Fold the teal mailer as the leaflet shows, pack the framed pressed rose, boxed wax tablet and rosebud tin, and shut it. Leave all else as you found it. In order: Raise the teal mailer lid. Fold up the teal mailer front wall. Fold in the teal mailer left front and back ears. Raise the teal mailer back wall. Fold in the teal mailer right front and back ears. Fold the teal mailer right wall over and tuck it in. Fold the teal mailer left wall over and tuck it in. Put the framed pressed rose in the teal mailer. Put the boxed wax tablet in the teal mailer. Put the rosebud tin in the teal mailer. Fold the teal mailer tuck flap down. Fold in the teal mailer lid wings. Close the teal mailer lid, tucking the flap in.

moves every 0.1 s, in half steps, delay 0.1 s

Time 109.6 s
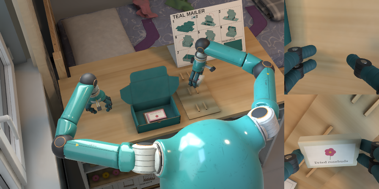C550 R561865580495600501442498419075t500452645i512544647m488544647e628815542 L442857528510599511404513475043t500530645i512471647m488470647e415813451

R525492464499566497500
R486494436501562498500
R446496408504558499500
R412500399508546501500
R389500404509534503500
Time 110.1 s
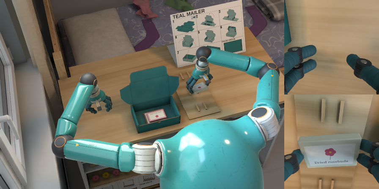C550 R559863563497600505407499464075t500452645i512544647m488544647e633816541 L442857528510599511404513475043t500530645i512471647m488470647e415813451

R377500421511518504500e392510519
R369502437513506504500e377504514
R367504449513502504500
R370508454513500504500
R384514463515500505500
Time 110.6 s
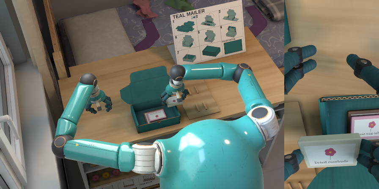C550 R525864545495599516403499475075t500452645i512544647m488544647e604819544 L442857528510599511404512475043t500530645i512471647m488470647e415813451

R401524473513500504500
R435542487509500503500
R468558496
R491560501
R499552502501498503500
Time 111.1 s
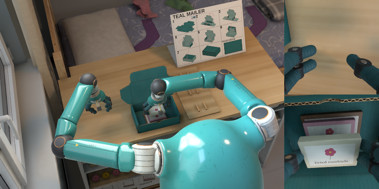C550 R506875540494597524403500475075t500452645i512544647m488544647e583823540 L442857528510599511404513475043t500530645i512471647m488470647e415813451

R502538501
R501524498
R500510500500500500500
hold
hold
